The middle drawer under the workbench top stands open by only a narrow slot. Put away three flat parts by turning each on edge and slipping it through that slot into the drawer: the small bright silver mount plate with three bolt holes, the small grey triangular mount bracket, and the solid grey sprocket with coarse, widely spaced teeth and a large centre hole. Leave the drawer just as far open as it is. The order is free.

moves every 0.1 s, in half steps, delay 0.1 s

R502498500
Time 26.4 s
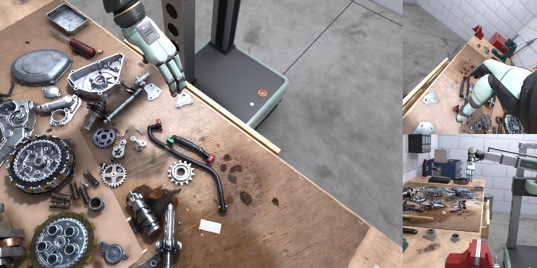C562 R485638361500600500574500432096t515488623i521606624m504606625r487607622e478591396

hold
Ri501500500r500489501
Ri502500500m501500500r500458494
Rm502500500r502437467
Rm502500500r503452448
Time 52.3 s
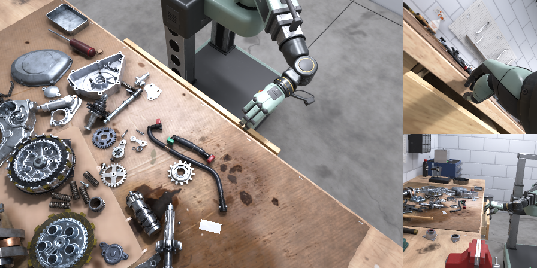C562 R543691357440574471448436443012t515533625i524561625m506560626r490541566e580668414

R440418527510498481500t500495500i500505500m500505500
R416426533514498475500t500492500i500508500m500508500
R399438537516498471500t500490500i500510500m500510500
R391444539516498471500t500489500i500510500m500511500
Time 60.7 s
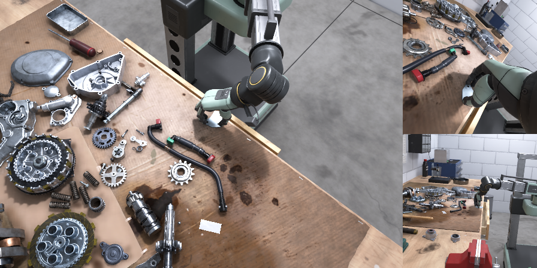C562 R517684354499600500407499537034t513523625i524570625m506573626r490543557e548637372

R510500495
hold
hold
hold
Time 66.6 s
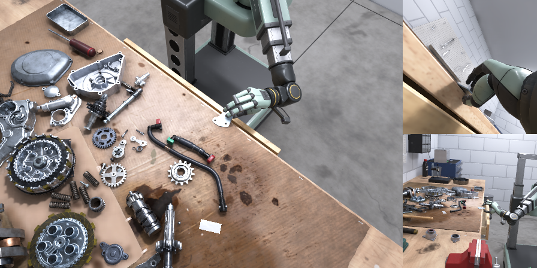C562 R529687362409529470478405476030t515525624i524570625m506570625r490540565e577689410

Rt500504500i500498500m500498500r500500499
Rt500501500r500500501
Rt500503500i500496500m500496500r500500501
Rt500503500i500496500m500496500r500500501
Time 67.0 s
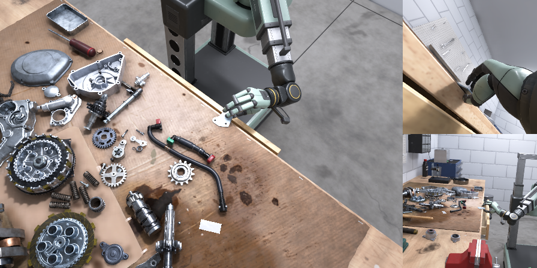C562 R529687362409529470478405476025t515528624i524568625m506567625r490540566e577689410

Ri500496500m500496500
Rt499503500i500496500m500496500
Rt499503500i500496500m501496500
Ri500496500m501496500
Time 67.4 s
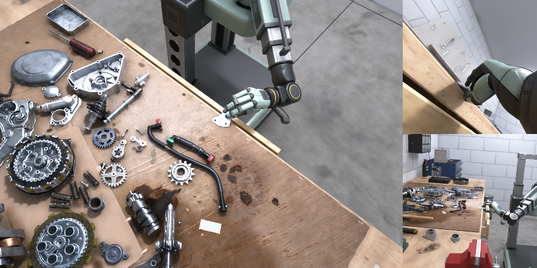C562 R529687362409529470478405476016t515531624i524562625m506562625r490540566e577689410

Rt500503500i500496500m500496500
Rt500503500i500496500m500496500
Rt500503500i500496500m500496500
Rt500503500i500495500m500496500
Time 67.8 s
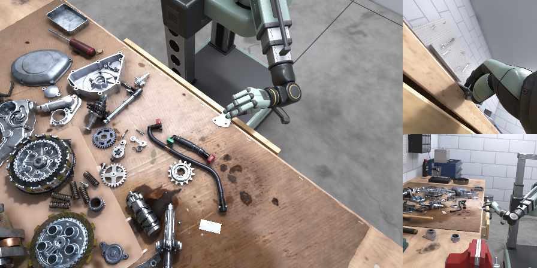C562 R529687362409529470478405476007t515535624i524557625m506557625r490540566e577689410

Rt500503500i500495500m500495500
Rt500499500i499500500m500495500
Rt501504499i499497499m500499499r500500499
Rt501510497i498495498m499498498r500500497
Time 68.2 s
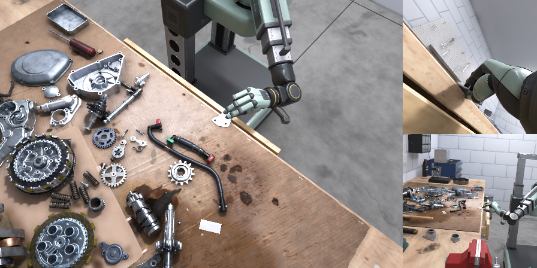C562 R529687362409529470478405476004t515535624i524555626m507552625r490540566e577689410

Rt501515495i499493497m499497497
R502496500t501513496r500500497
R502484500i498492497m500495498r500500497
R504468502502500500500r500500497
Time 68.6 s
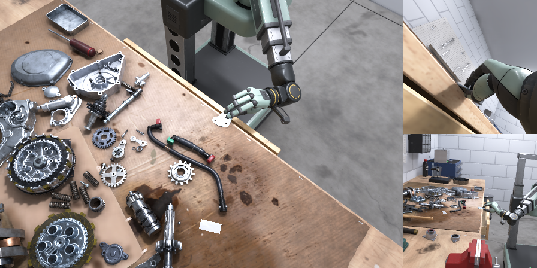C562 R529687362409529470478405476001t515538624i524555625m506553624r490540563e577689410

R508454505507500493500r500500497
R511446511515500487500r500501497
R513448513522500480500
R513456515528500476500m499493496r500501498
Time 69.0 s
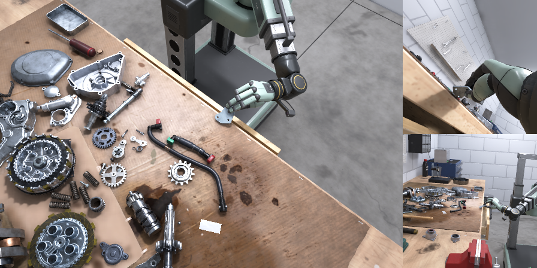C562 R531680364410535472473408471000t515539624i523553625m507553625r490541559e578682412

R513468513530500473500
R511476509532500471500i500494498r500501498
R509484507532500471500
R506488505532498471500
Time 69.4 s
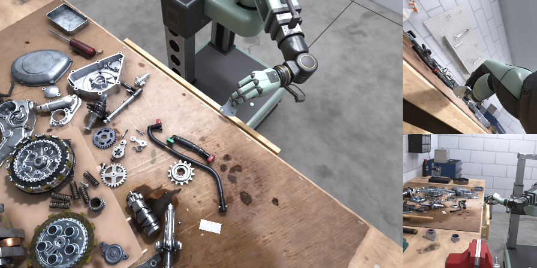C562 R533675366418554481458421455000t515539624i524553625m506553625r490542557e579667415

R506490503530498471500
R504492504530500471500
R504494502528500476500
R504496502522500480500
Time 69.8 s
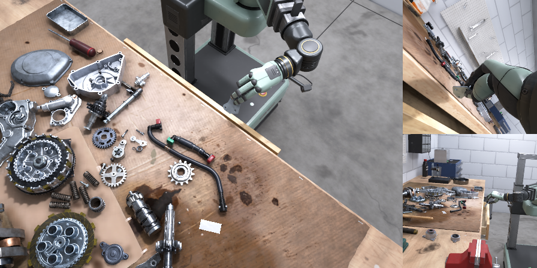C562 R534674367429570492446439442000t515538624i524553625m506553625r490542556e579656415

R504496502513500487500
hold
hold
hold
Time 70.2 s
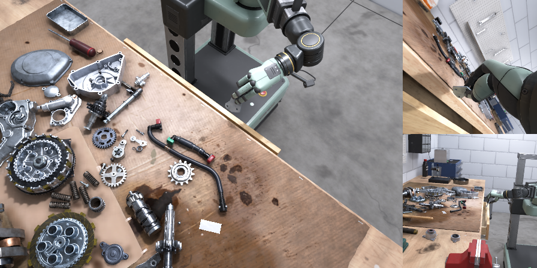C562 R535674368435576498442448437000t515538624i524553625m506553625r490542556e578650414

R500516498
R500534498
R498554496
R498562496
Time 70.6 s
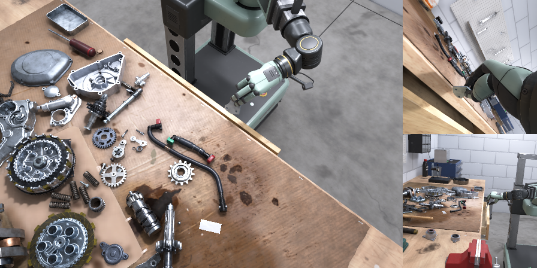C562 R535678368435576498442448437000t515538624i524553625m506553625r490542556e578652414

R498568496
R498568494502500500500
R495560492
R493546493
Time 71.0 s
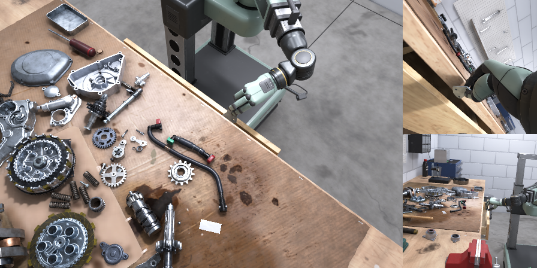C562 R534690367434575498442448437000t515538624i524553625m506553625r490542556e577661413

R493532493
R495520492
R498510494
Rt500509497i498496498m500495497r500501500
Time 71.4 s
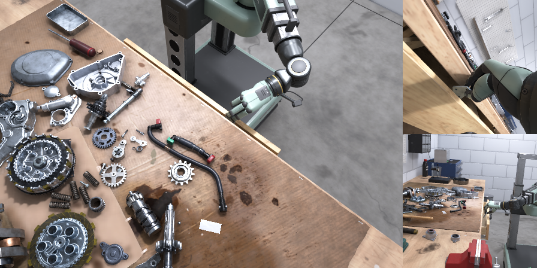C562 R533696366435576499442449437000t515538624i524553625m506553625r490542556e576667411

R500500500t500503499i499499499m500498499r500501500
Rt500499500i501500500m499500500r500499500
Ri501500500m500501500r500499500
Rt500499500i500501500m500501500
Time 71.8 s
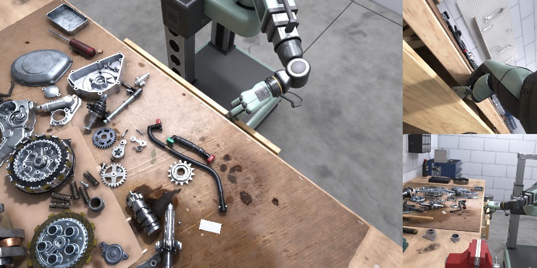C562 R533696366435576499442449437002t515537624i525554625m506554625r490542556e576667411

Rm500501500
Rt500498500i500504500m500503500
Rt500497500i500506500m500505500r500499505
Rm500505500
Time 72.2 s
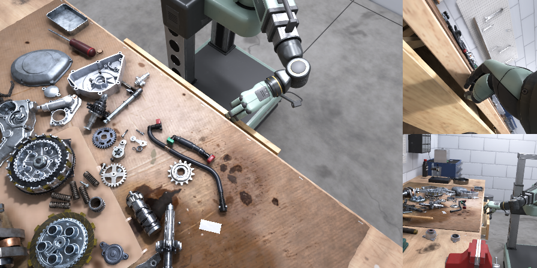C562 R533696366435576499442449437006t515535624i524556625m506557625r490542556e576667411

Rr500499506
Rr500499505
Rr500499504
hold
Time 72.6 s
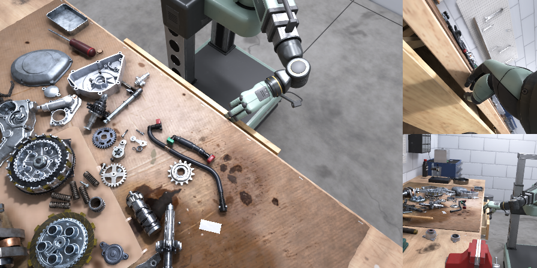C562 R533696366435576499442449437012t515534624i524560625m506561625r490540564e576667411

Rr500500501
hold
Rr500500501
R502496500
R502478502
R502454502
R493426493498504494500
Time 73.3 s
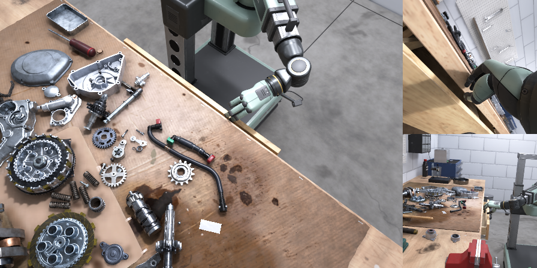C562 R533694366435576499442449437012t515533624i524560625m506561625r490540566e576666411

R480410478495508488500t500497500i499503500m500502500
R458408453492514479500t500496500i499504500m500504500
R438416435492520471500
R425428420489522465500
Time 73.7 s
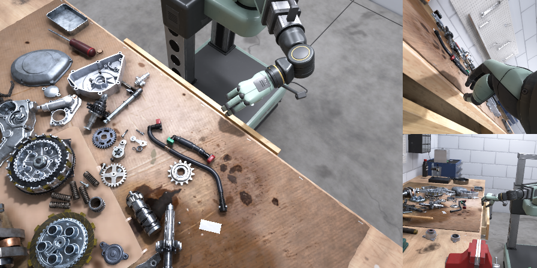C562 R528680361442581500434453442018t515530624i523563625m506563625r490540566e573653407

R416440413489522465500
R412458409489522465500
R410474405489522467500
R410490405489522469500
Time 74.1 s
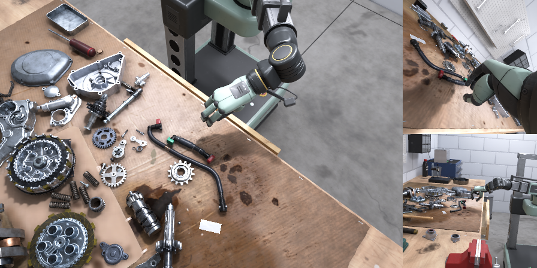C562 R515671346462592501418466455020t515530624i523564625m506565625r490540566e559638388

R410500405490520471500
R412506411490518473500
R419508416492516475500
R434508431492512479500
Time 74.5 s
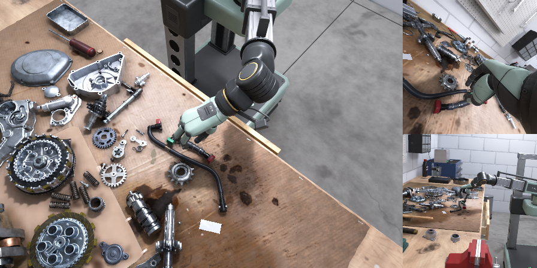C562 R499671330479598499408480467020t515530624i523564625m506565625r490540566e541631369

R449506446495510484500
R471504468
hold
hold
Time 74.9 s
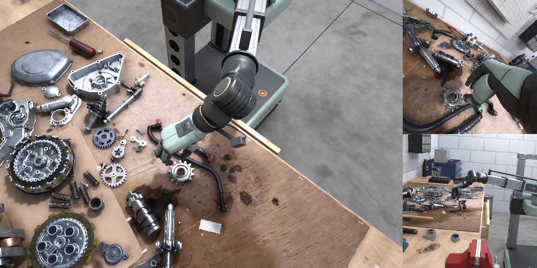C562 R491672321488599497405488473020t515530624i523564625m506565625r490540566e529629357

hold
hold
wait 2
R497510490
R492522479498498500500
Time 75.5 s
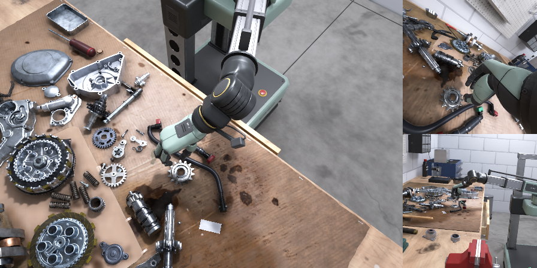C562 R491672321488599497405487473020t515530624i523564625m506565625r490540566e528630357

R490536471
R490542471
R494544480
R497538490
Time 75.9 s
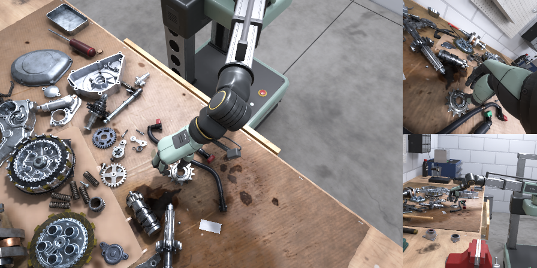C562 R489679316488599496405487472020t515530624i523564625m506565625r490540566e527634354

R502530498
R502520500
R502510500
hold
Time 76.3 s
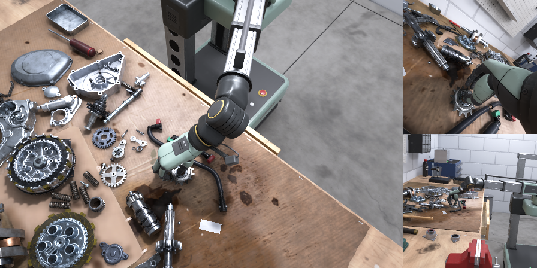C562 R489684315488599496405487472020t515530624i523564625m506565625r490540566e526640353

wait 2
Rt500503500i500498500m500496500
Rt500504500i500496500m500495500
Rm500495500
Rt500503500i500496500m500500499
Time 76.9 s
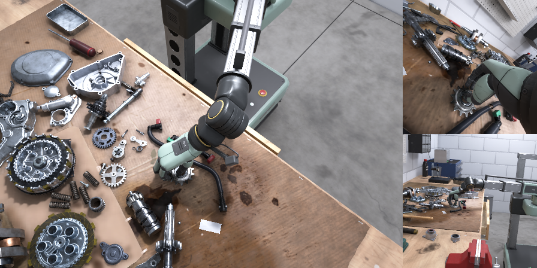C562 R489684315488599496405487472015t515532624i523562625m506562626r490540566e526640353

Rt500498500i500496500m500500499
Ri500496500
Ri500496500
Rt501507499i500498499m500497499r500500499
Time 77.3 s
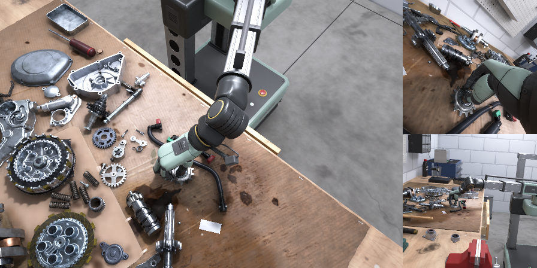C562 R489684315488599496405487472014t515531624i523558626m506562625r490540566e526640353

Rt501514497i499496498m500494498r500500497
Rt502516495i499494497m500494497
Rt501511497i499494498m500494498r500500497
Rt501511496i499495498m500495498r500500497
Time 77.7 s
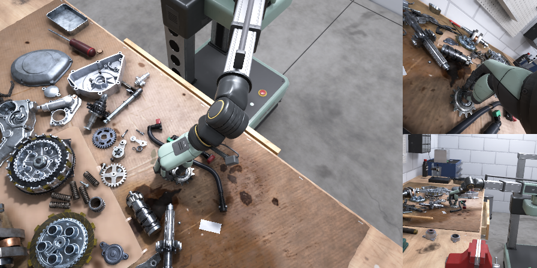C562 R489684315488599496405487472008t515535624i524558625m506558624r490540563e526640353

Rt502509498i498493498m500499500r500500497
Rt502511497m500498500r500500497
Ri499492497r500501497
Rt502512497i499491497m499497499r500501497
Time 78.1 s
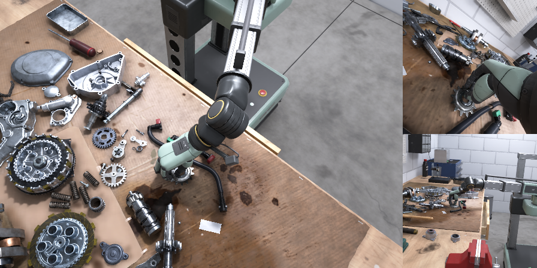C562 R489684315488599496405487472008t515535624i523559626m507558624r490540559e526640353

hold
R502498500
R502496500r500501499
hold
R502494500
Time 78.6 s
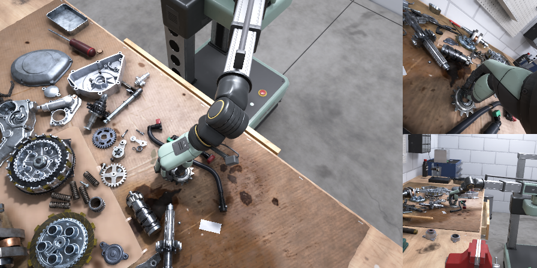C562 R489684315488599496405487472007t515536624i524558626m506558624r490542557e526640353

R502490500i498490497r500501499
R500488500
R500484500
R500480500
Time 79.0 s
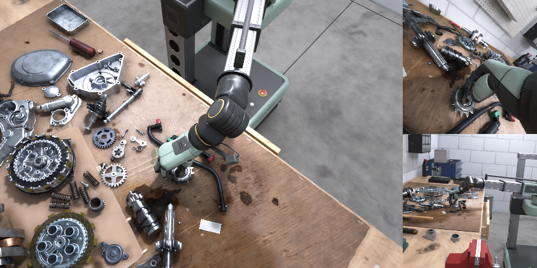C562 R489683315488599496405487472007t515535624i525558626m506558624r490543556e526639353

R502472500
R502472500
Rt502514495i497490496m500496499
Rt502516494i497489495m500495498
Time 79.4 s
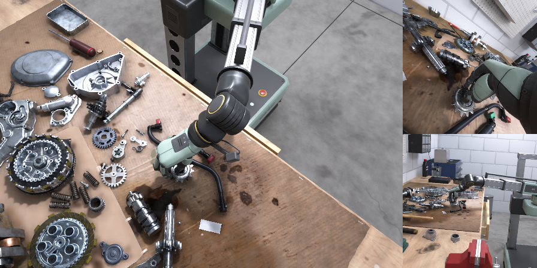C562 R489679315488599496405487472007t515535624i524558626m506558624r490543556e526636353

Rt503517493i497488495m500495498
hold
hold
R502486500t502516494i498487495
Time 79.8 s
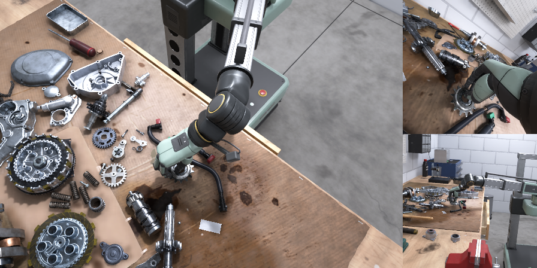C562 R489679315488599496405487472007t515536624i524558626m506557624r490543556e526635353

R504474502500498498500
R511464509
R520464518
R537472533500496500500
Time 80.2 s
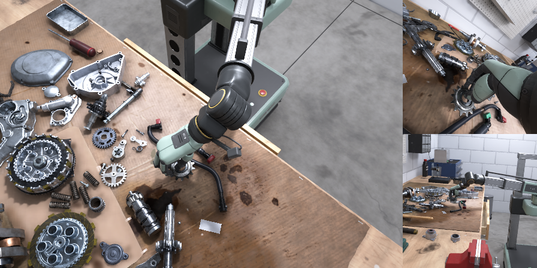C562 R490675316489599496405488471007t515536624i524558626m506557624r490543556e526632353

R552480546500494500500
R567486561500492500500
R574492568500492500500
R578498572500492500500
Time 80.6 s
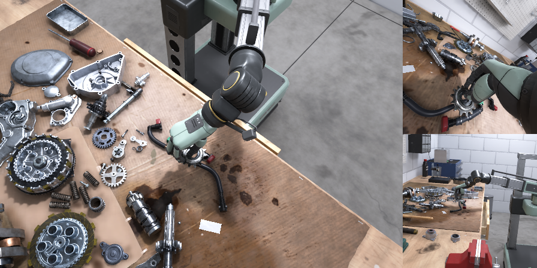C562 R499672324489599495406488468007t515536624i524558626m506557624r490543556e533629361

R578502572500492500500
R578508572500492500500
R578514572502492500500
R578522570502492500500
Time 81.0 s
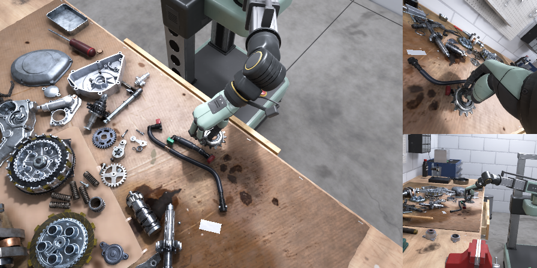C562 R512673337488599495408487463007t515536624i524558626m506557624r490543556e544631376

R574526566
R561532555500494498500
R546534542
R526534524i497486494
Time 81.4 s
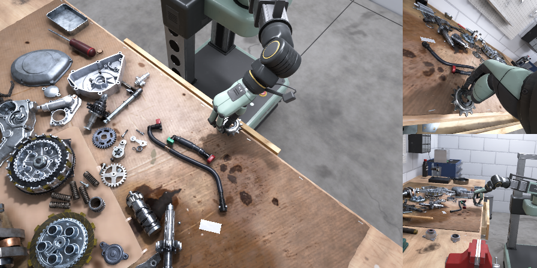C562 R524678348489599494409487460007t515536624i524558626m506557624r490543556e555635389

R513530511
R504524502
R502516500
R502508498
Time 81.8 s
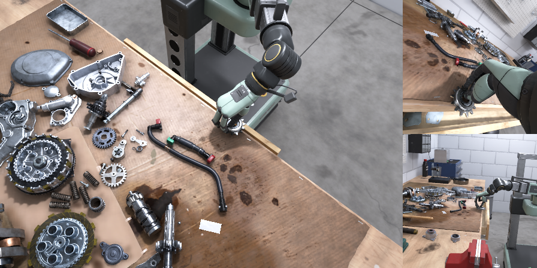C562 R527683350489599494409488459007t515535624i525558626m506557624r490543556e557640393

R502502500t501512496i497490496m500497499
Rt500504499i499497499m500499500
Rt500499500i501500500m500501500
Ri501501500
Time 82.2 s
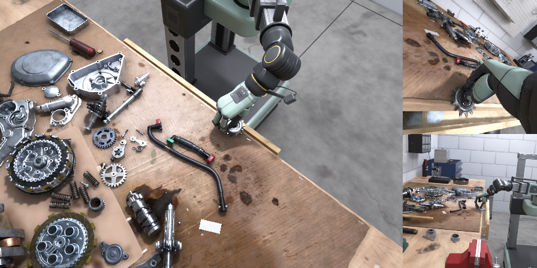C562 R527684350489599494409488459009t515534624i524558626m506558624r490543556e557641392

Rm500501500
Rt500499500i500502500m500501500
Rt500497500i500504500m500503500
Rt500496500i500504500m500505500
Ri499504500m500503500r500499503
Rt500499500m500502501r500499505
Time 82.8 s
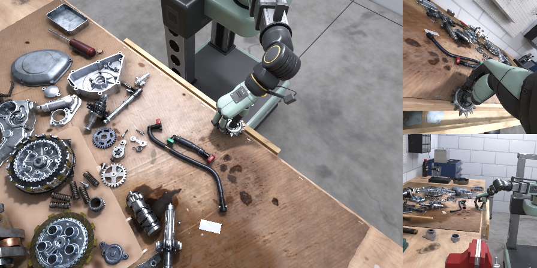C562 R527684350489599494409488459016t515531624i525562626m506561624r490543556e557641392

Rm500501501r500499505
Rr500499506
Rm500501500r500499505
Rr500499504
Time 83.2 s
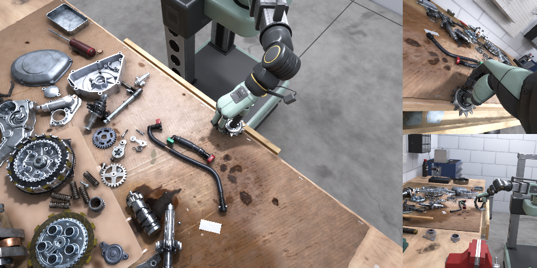C562 R527684350489599494409488459019t515530624i524564626m506564625r490541562e557641392

Rt500499500
hold
R500496500
R502478502
R506462505502498500500
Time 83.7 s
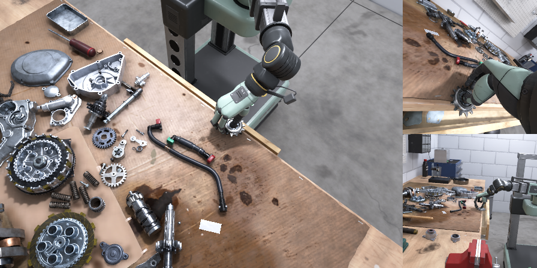C562 R527684350489599494409488459020t515529624i524564626m506564625r490540566e557641392

R519458512500494504500
R532468521497492510500t500498500i500502500m500502500
R538484523492492523500t500497500i500503500m500503500
R540496521489494531500t500499500i500502500m500502500
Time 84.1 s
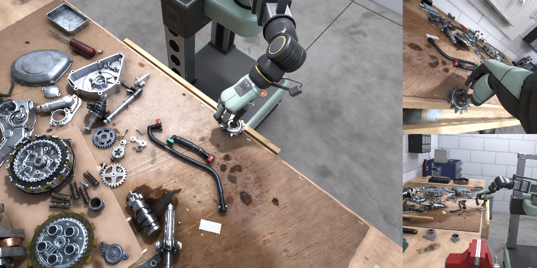C562 R529678352487599494411486457021t515528624i524565626m506565625r490540566e560636395

R538506517485496537500t500496500i500504500m500504500
R535508515483496540500t500498500i500502500m500502500
R535510515483496540500t500495500i500504500m500504500
R533510513483496540500t500499500i500501500m500501500
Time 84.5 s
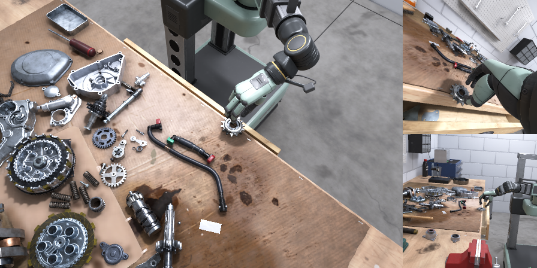C562 R535678355467593485417464456029t515525624i524569626m506569625r490540566e571643403

R533512513483496540500t501496500i500504500m500504500
R531512511483496540500t501499500i500501500m500501500
R529512512483496540500t500495500i500504500m500504500
R527514510483496540500t500493500i500507500m500507500
